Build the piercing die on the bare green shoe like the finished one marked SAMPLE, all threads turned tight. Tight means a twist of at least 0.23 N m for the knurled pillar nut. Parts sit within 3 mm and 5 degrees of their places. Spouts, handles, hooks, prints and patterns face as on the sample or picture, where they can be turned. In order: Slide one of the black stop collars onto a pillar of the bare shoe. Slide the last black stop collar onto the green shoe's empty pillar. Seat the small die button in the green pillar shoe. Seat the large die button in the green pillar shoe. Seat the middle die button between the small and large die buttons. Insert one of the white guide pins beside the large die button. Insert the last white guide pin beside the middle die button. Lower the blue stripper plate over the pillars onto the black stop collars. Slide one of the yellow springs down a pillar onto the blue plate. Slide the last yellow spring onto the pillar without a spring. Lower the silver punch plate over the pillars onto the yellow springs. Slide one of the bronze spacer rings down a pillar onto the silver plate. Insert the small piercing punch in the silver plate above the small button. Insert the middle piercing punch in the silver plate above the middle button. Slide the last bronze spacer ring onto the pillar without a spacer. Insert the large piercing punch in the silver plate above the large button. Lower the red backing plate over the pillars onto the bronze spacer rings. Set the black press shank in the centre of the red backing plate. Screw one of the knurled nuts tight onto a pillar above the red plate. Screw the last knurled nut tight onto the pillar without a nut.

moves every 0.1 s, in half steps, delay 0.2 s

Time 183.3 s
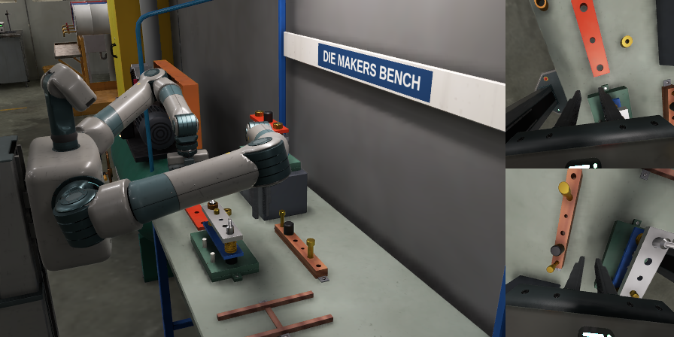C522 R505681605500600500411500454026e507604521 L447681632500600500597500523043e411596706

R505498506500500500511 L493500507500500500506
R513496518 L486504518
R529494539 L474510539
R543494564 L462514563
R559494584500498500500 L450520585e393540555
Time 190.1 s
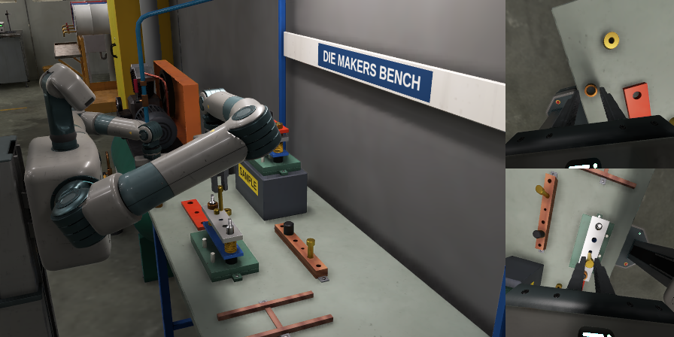C522 R475654595501600500412501452020e501584514 L407703689500600500597500523049e327632717

hold
hold
hold
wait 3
R499508496 L501508499
R499520496 L503520500
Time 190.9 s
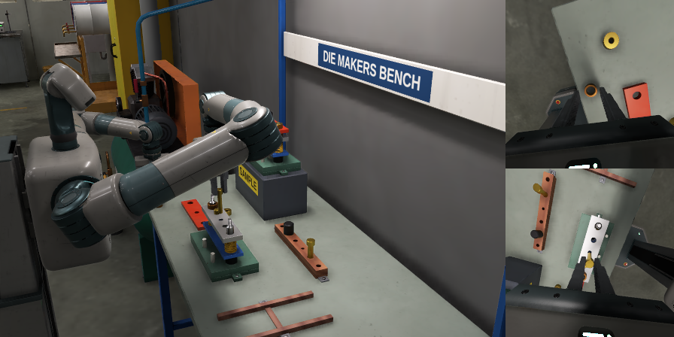C522 R474656595501600500412500452020e501585515 L407703689500600500597500523049e327632717

R499528496e505514503 L503530500
R499530496e505514503 L501532499
R497530497e505514503 L500522500
R497534497e507518505 L499510499500500500460
R497542497e509524508 L499502499500500500460
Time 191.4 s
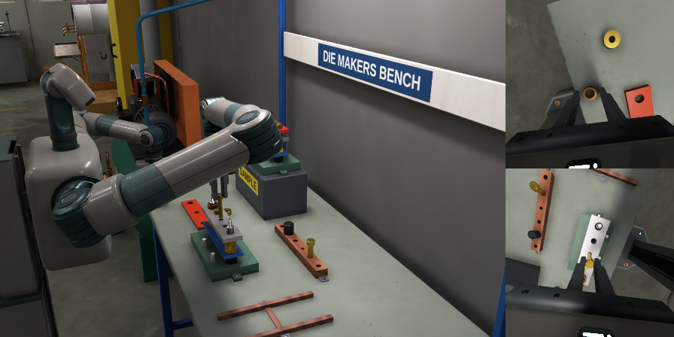C522 R474661595501600500412500452020e502587515 L407709689500600500597500523049e328632718

R500552497e512532508 L499500499500500500460
R500558497e512536511 L499498499500500500490
R500560497e512536508 L499498499500500500490
R497554497 L499498499500500500490
R497542497
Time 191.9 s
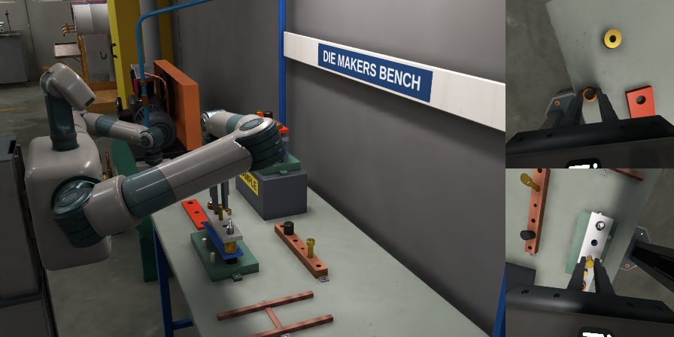C522 R475670595501600500412500452020e504592516 L407709689500600500597500523033e328632718

R497528497
hold
hold
hold
hold
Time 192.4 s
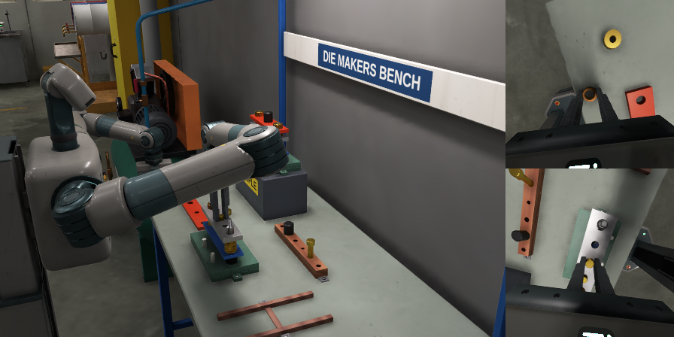C522 R474677595501600500412500452020e505596517 L407709689500600500597500523033e328632718

hold
R499500496500500500510 L500488494
R499498496 L503476492
R500488497 L520456477
R500472497 L539440460
R510446496 L562432440501502499500
R525430492500500500511 L577430424e630434526
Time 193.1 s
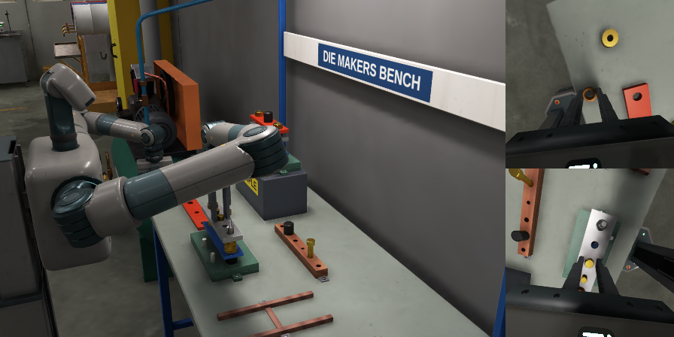C522 R474676595501600500412500452030e505596517 L410704687500600500597500523033e332631719

R562442482500502500500 L586432416500502500500e652422520
R598470475 L589432410e655414512
R624498468 L590434409e657416500
R635516466500502500500 L592436408e655418488
R638524466500502500500 L592436408e650418476
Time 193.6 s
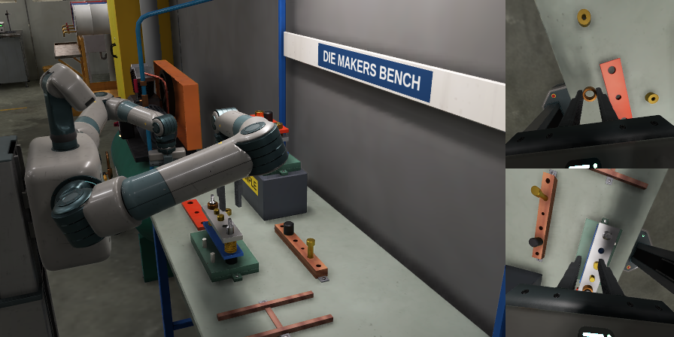C522 R488668592500600500412500452041e505594509 L427690671500600500597500522033e361616723

R637528467 L590436409
R638530466501504499500 L589436408499502499500
R637530464 L592434408
R637532464e509534486 L592436408e628434440
R634536467500502497500 L592436408
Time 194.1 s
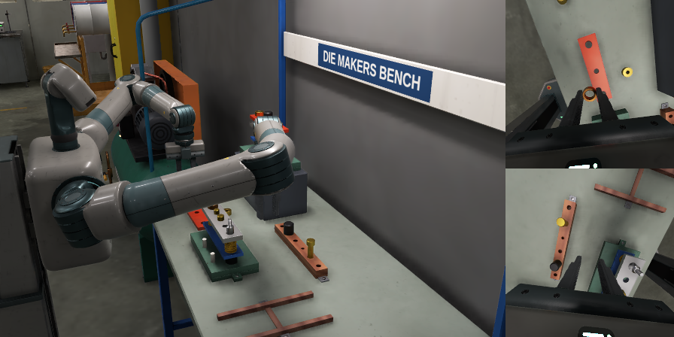C522 R513672586499600500411499454041e507601502 L444679655500600500598500522033e385603718

R622540469 L592436408
R604542475500502497500 L589436408
R569542481 L588438403e606450417
R539538490 L583442397499502499500e600454414
R516528494 L575448388e599456404
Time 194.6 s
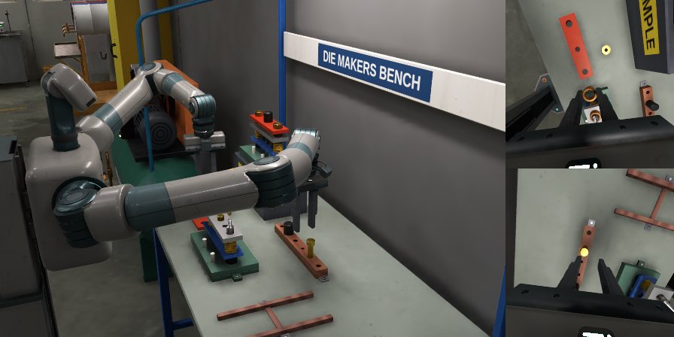C522 R539681580499600500411499455041e509609500 L464665634500600500598500522033e413588702

R506516498 L565456381e595462402
L553466373e591468398
R497502500 L542474367e587474393
L530484362500502500500e582478390
L521492361
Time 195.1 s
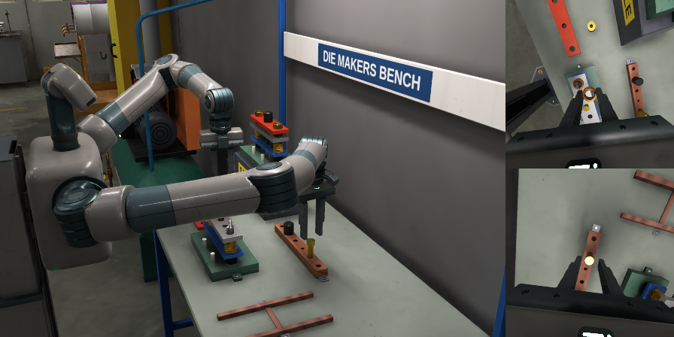C522 R542685579500600500411500455041e510611500 L478657610500600500598500521033e432579681

L514498359
L511504362
L510514373
L508522394
L504530429e535512440
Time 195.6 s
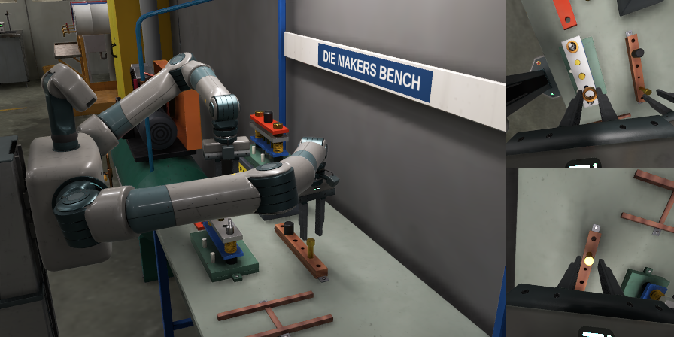C522 R542685579500600500411500455041e510611500 L482657583499600501598501520033e446577658

L499532463
L498526486499500499500
L496516498
hold
L497502500
